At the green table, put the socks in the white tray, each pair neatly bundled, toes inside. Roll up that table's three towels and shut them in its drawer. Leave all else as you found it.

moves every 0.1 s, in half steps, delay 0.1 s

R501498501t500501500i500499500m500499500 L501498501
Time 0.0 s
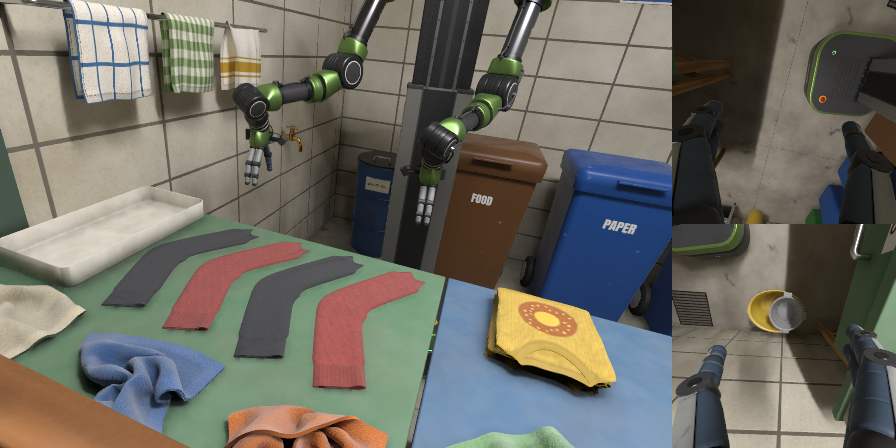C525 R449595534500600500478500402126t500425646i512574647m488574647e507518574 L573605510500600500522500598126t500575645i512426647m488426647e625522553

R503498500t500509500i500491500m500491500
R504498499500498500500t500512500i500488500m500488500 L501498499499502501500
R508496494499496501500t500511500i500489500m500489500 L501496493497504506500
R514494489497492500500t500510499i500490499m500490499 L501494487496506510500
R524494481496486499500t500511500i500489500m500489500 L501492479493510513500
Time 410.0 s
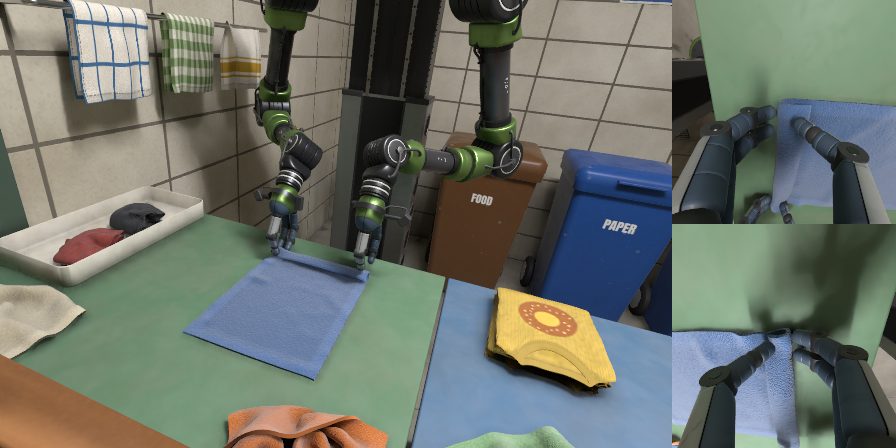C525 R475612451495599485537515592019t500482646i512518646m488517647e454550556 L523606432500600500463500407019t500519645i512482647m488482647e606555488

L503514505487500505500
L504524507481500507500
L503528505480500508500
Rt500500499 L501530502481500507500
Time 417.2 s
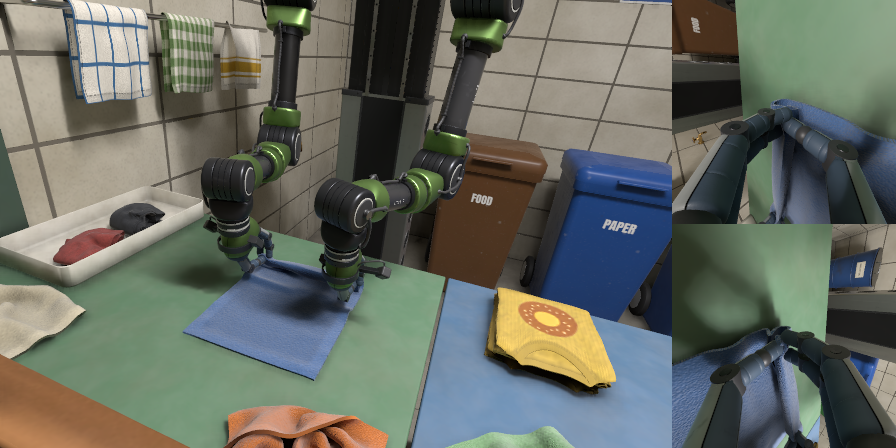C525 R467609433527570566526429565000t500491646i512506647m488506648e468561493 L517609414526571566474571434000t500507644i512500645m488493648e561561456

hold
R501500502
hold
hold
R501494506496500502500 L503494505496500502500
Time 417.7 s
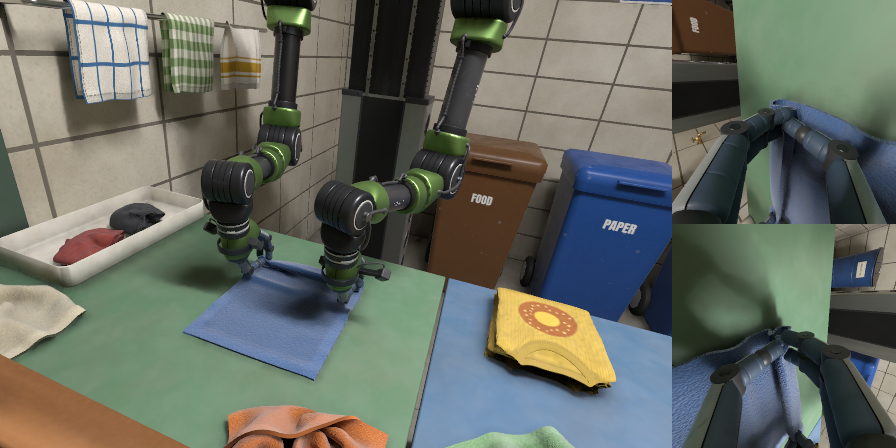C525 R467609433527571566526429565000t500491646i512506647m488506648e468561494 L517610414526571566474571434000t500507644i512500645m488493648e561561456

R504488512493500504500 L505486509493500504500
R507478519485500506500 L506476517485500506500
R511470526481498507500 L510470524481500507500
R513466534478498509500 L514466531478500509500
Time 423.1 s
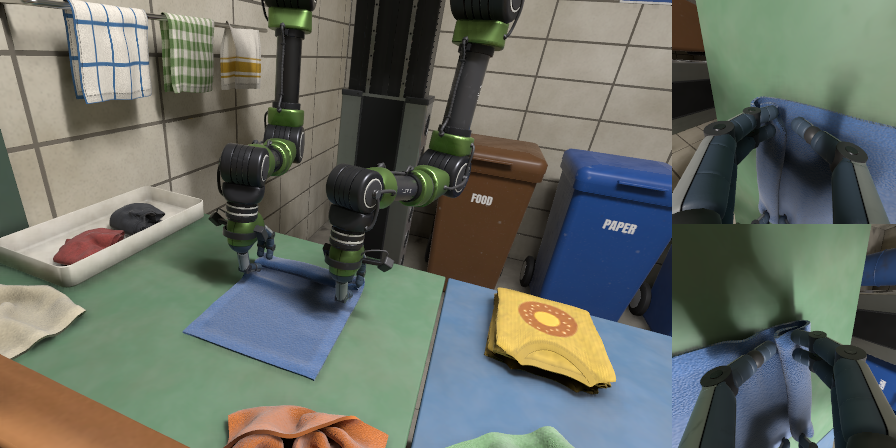C525 R466610431518587546532451581016t500483646i512516646m488516647e470562505 L516610412518587545467549419015t500517645i512485647m488484646e568562465

hold
hold
R500494500493500504500 L500494500492500502500
R500488500485500506500 L500490500485500506500
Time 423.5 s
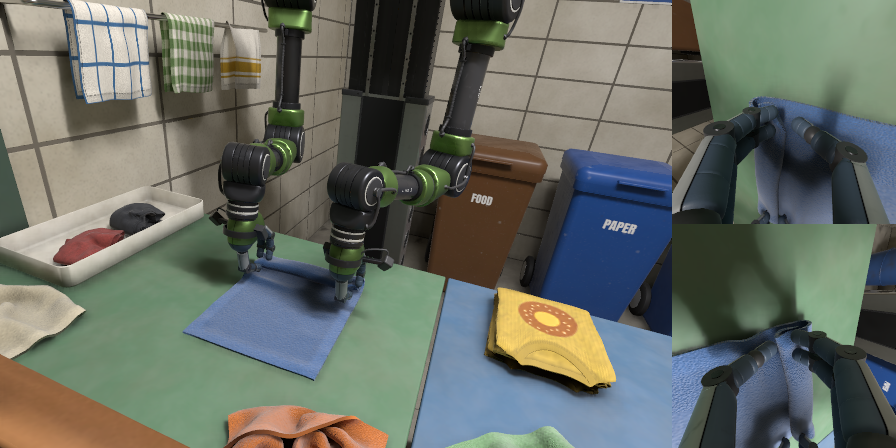C525 R466610431518588544533452582015t500483645i512516646m488516646e470562506 L515610411517588544467547418016t500517645i512485647m488484646e569562466

R501482502474500511500 L501482502473500509500
R502478504464500514500 L503478505464500514500
R504476507459500517500 L502476508459500517500
R505476509456500516500 L503476510457500518500
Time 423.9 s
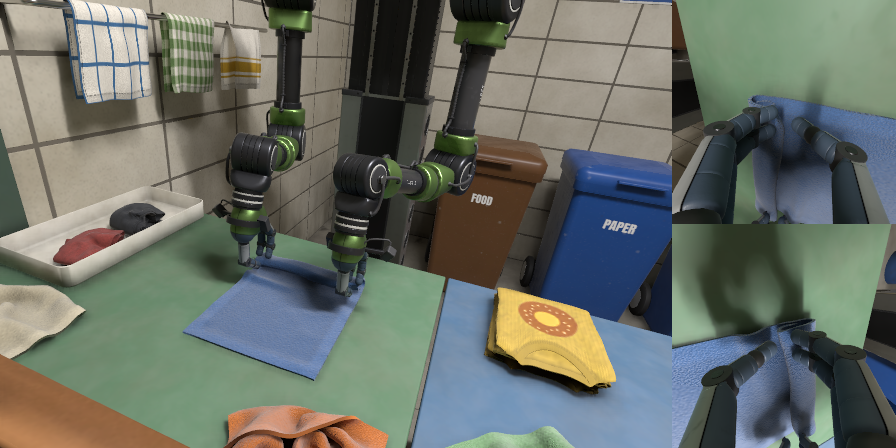C525 R466607431511595529535469588015t500484645i512516646m488516646e471562515 L515607411512595528465530411016t500517645i512485647m488484646e575562472

R506480511463500515500 L505480509463500515500
R503484510470500511500 L505484509471500513500
R503490505481500507500 L504490507481500507500
R502494504
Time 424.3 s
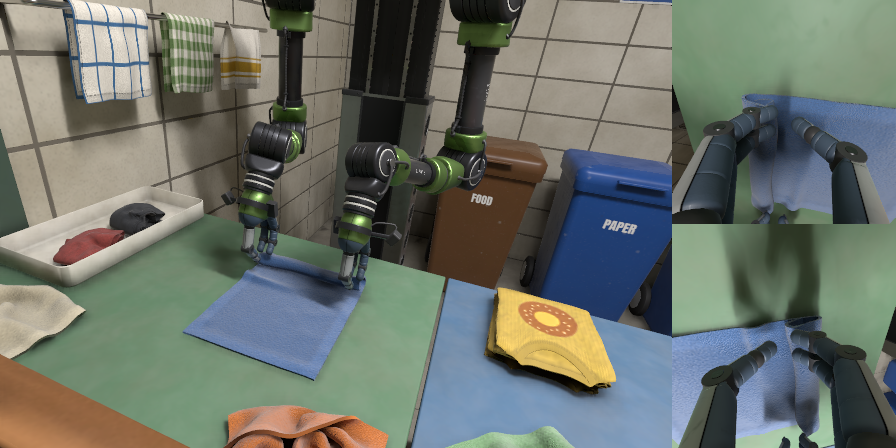C525 R466605432505599511537488592015t500484645i512516646m488516646e471561527 L516605412504599510463511408016t500517645i512485647m488484646e583561479

hold
hold
hold
R503500510496500502500t500491500i500508500m500508500 L503500510498500501500t500508500i500491500m500492500
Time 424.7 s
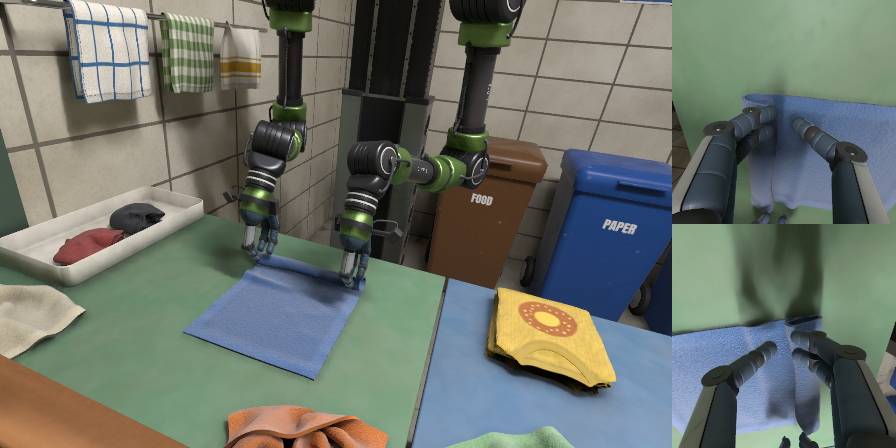C525 R466604431504599509537490592015t500484645i512516646m488516646e471561528 L516605412504600509463510408016t500517645i512485647m488484646e584561480

R508500520495500503500i500509500m500509500 L507500519495500503500
R512500532490500503500 L512500532491500505500t500507500i500492500m500493500
R515500537488500504500 L515500537488500506500
R515500537487500505500 L516500539488500504500
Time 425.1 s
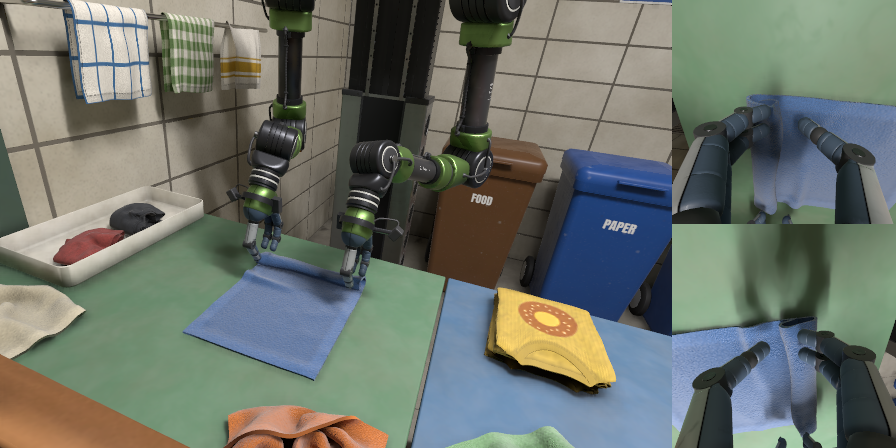C525 R468604435502600505537494593032t500475646i512524646m488524647e470560534 L517605416502600505463505407032t500525646i512476647m488476646e589560483

R512500532489500506500 L514500531488500504500m500499500
R509500522 L508500520
R504500512496500502500 L506500511496500502500
hold
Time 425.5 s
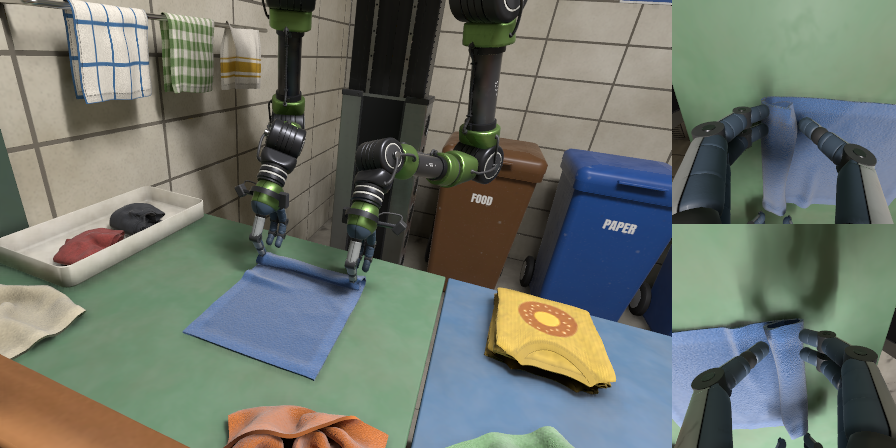C525 R469605439500600500537500593033t500475646i512525646m488525647e468558541 L519605420500600500463500407033t500525646i512476647m488476646e595559486

hold
hold
R504500507t500501500m500499500 L502500508t500498500i500502500m500501500
R506500515t500505498i500497499m500496499 L506500515t500495499i500505499m500504499
R510504524498500501500t500501500i500499500m500499500 L508502525498500501500t500498500i500502500m500501500
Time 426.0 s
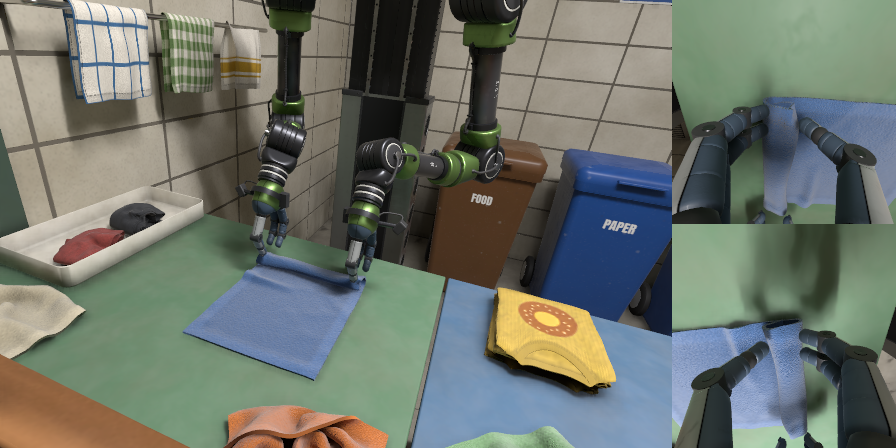C525 R470605440500600500537500593032t500475645i512525646m488524647e468557542 L519605420500600500463500407031t500524646i512476647m488476646e596558486

R512506528496500502500t500505499i500497499m500497499 L512506528496500502500t500495498i500505499m500504499
R510514524490500503500t500500501i500498501m500499501 L509514522490500503500t500501500i500500501m500501500
R506522515485500506500t500502500i500498500m500498500 L506522515485500506500i500499500
R502530508483500506500t500499501i500499501m500500501 L504530507481500507500t500502501m500500501
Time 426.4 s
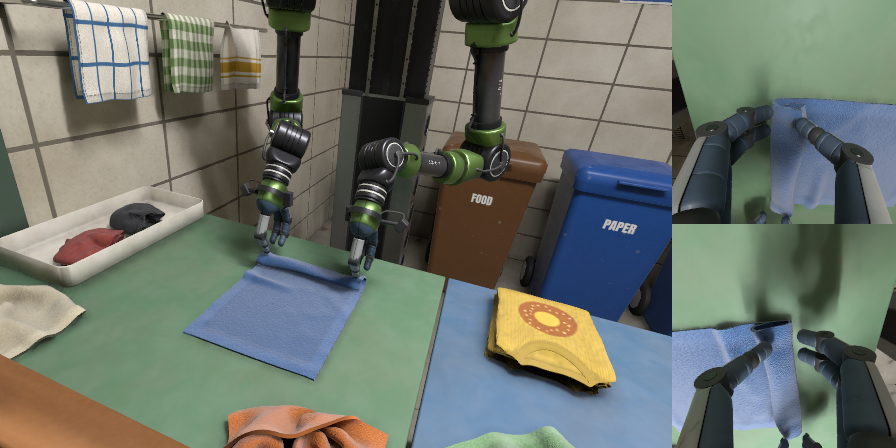C525 R471606443499600497537503593026t500478645i512522646m488522646e465555547 L520606424499600497463497407025t500521645i512480647m488479646e601557488

R502534504483500506500 L502534504483500506500i500499500
R501530502 L501530502488500506500
R501524502492500502500 L501524502
R500514500496500502500
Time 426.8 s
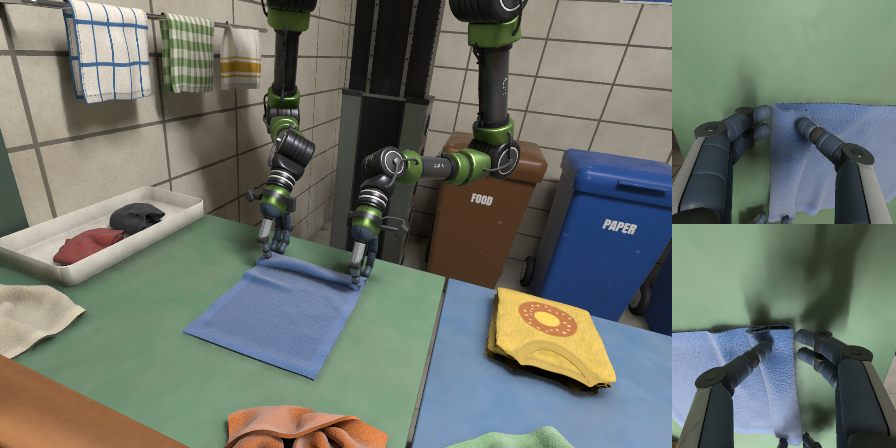C525 R471611444496599489537512592027t500478646i512521647m488522647e463554550 L521611424496599488464487408027t500523645i512478647m488479647e606555488

hold
L501506502
Rt500499500
hold
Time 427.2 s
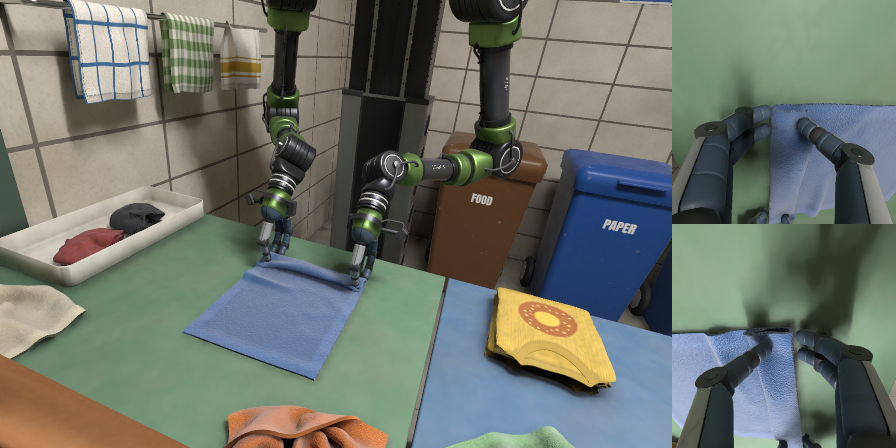C525 R471612444495599488537513592027t500478645i512521647m488522647e462553551 L520612424494599487464486408027t500523645i512478647m488479647e606555488

hold
R499500498502500499500t500505500i500495500m500494500 L501502497504500498500t500496501i500505500m500505500
R497498495504500498500 L499502494505500497500
R496496493505500497500t500505500i500494500m500494500 L498500492507500496500i500505500m500506500
R496496493507500496500t500505500i500494500m500494500 L498500492509500495500t500495500i500506500m500506500
R498496492508500498500t500505500i500494500m500494500 L498498492509500495500t500495500i500505500m500506500
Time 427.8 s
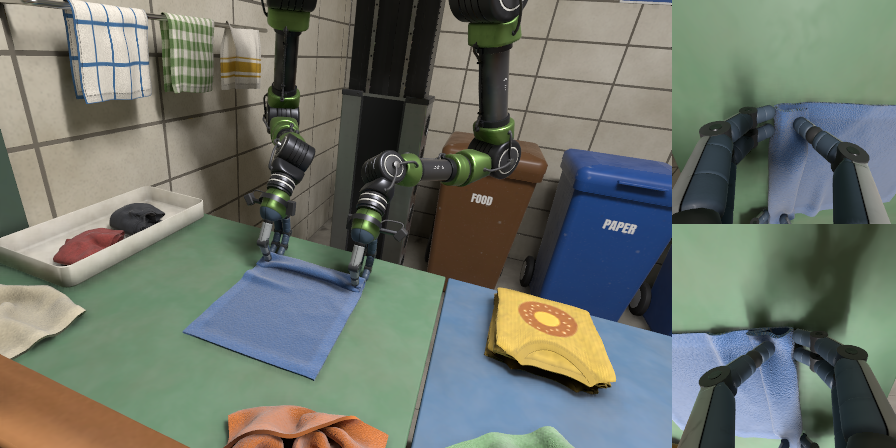C525 R471612443496599489537511592017t500482646i512516647m488516647e464554549 L520612424495599489463488408018t500518646i512483647m488484647e604556488

R498496492510500497500t500505500i500494500m500494500 L498498492509500495500t500495500i500506500m500506500
R498498492512500496500t500505500i500494500m500493500 L498498492511500494500t500495500i500506500m500506500
R496498493512500494500t500506500i500494500m500493500 L498500492513500495500t500495500i500506500m500506500
R496498493512500494500t500506499i500494499m500493499 L499500494513500495500t500495500i500506500m500506500
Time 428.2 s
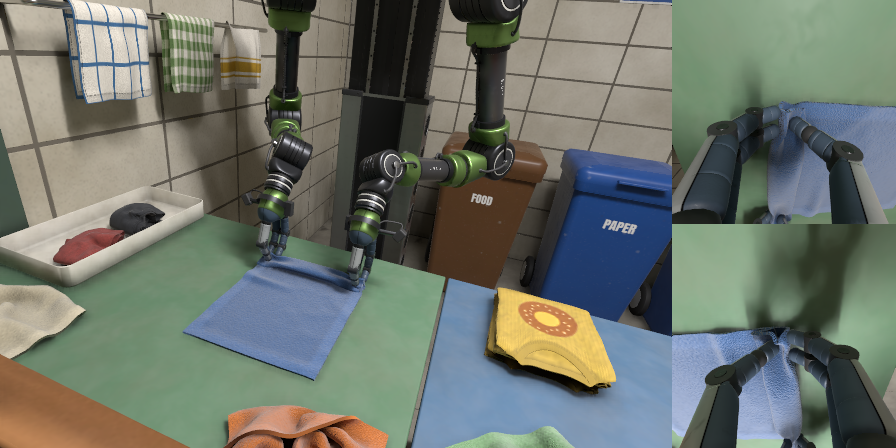C525 R471611442498600495537505593006t500487646i512510647m488510648e466556546 L520611422498600494463494407006t500513646i512489647m488490647e600557488

R497498495511500494500t500506499i500493499m500493499 L500500496513500495500t500494500i500506500m500507500
Rt500506499i500493499m500492499 Lt500496499i500507499m500508499
Rt500501499i500493499 L499500498t500499499i500508499m500509498
R500500500t500504498i500495498m500495498 Lt500495498i500505498m500507497
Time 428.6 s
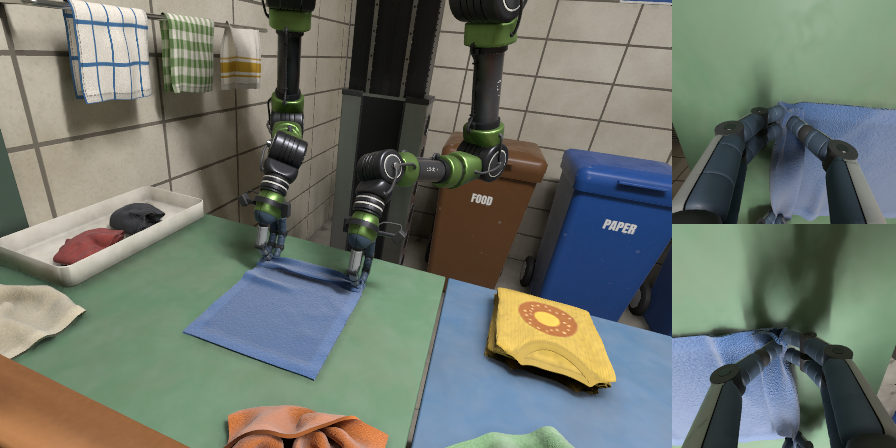C525 R470611441501600500537499593000t500489647i512507648m488506648e467557543 L519611422500600500463500407002t500511647i512492648m488492649e597558487

Rt500510496i500492496m500492496 Lt500490496i500507496m500509495
Rt500515494i500490495m500490495 Lt500485494i500509495m500512494
Rt500515494i500489495m500489495 Lt500485494i500510495
hold
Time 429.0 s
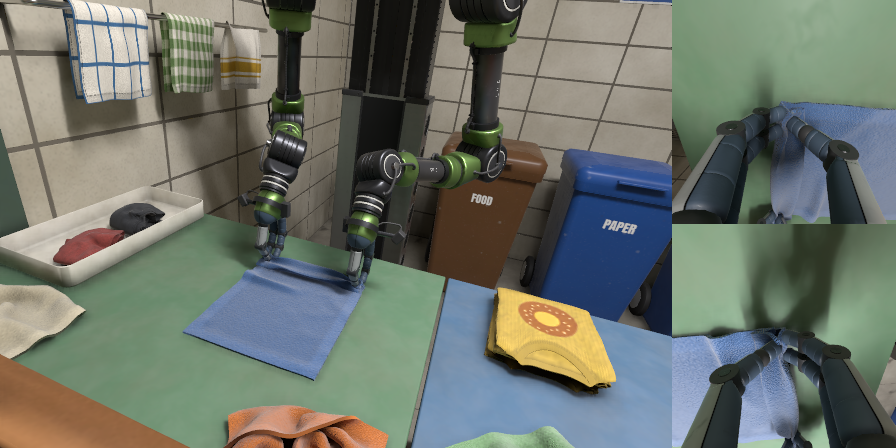C525 R470611441501600501537499593000t500490646i512506648m488505648e468557543 L519611422500600501463501407000t500510646i512494647m488493648e597558487

hold
R501496502503500501500 L503496501504500498500
R501490502506500499500 L504490503505500497500
R499480503513500495500 L504482503512500494500
R499474503519500493500 L504476503519500493500
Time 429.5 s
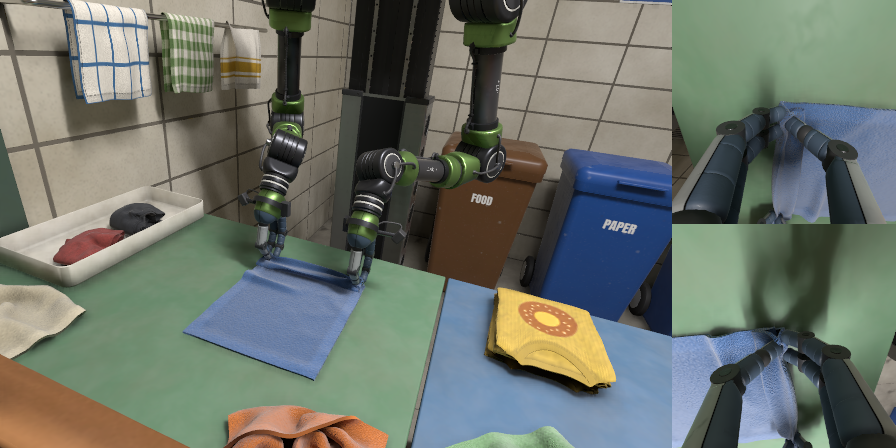C525 R470610441501600504537496593000t500490646i512506648m488505648e468557541 L520610422501600503463504407000t500509646i512494647m488493648e596558486

R498474501526500489500 L502474499526500489500
R498476496532500488500 L500476496532500488500
R496482493537500485500 L498480492537500485500
R494486489541500483500 L497484490541500483500
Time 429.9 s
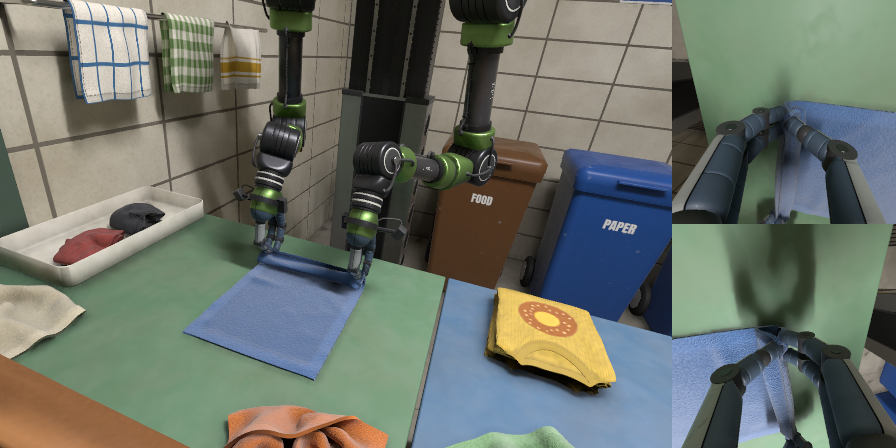C525 R470606441508598519536479591000t500490646i512506648m488505648e470560532 L520606422507598519464521409000t500509646i512494647m488493648e587561482

R494490489537500485500 L496490488537500485500
R495492491530500489500 L495494491528500488500
L497496495517500494500
hold
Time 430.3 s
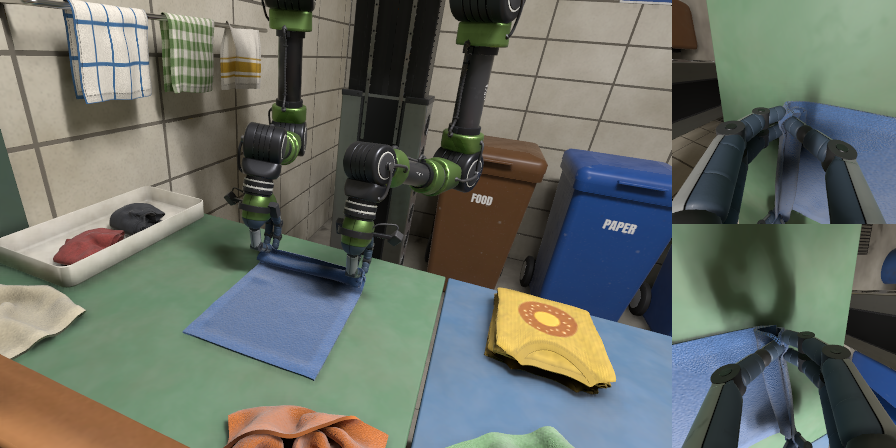C525 R469605440515592536534461585000t500491646i512506648m488505648e471562520 L519605420514592536466539414000t500509646i512493647m488493648e578562475

L501498502504500498500
hold
hold
hold
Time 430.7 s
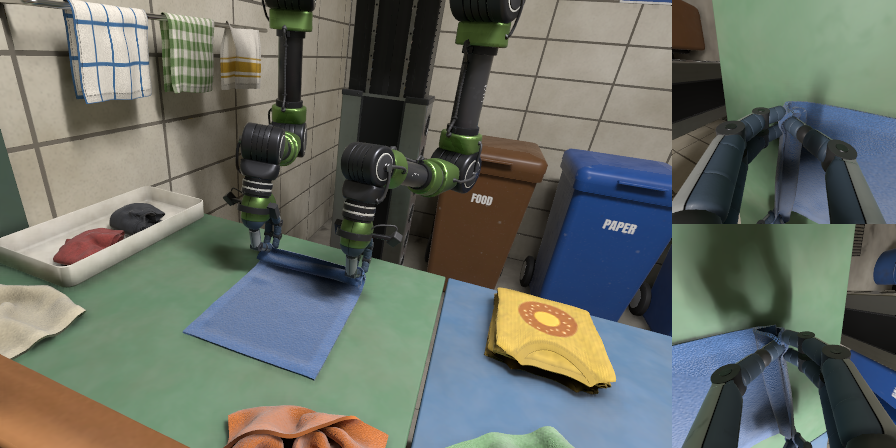C525 R470604440515592537534460585000t500491646i512506648m488505648e471562519 L519605421515591538466540415000t500509646i512493647m488493648e577562474

R498498496504500498500 L501498497504500498500
R497498495509500495500 L500498496510500497500
R495498487520500492500 L495498487520500492500
R491500478530500489500 L491498478530500489500
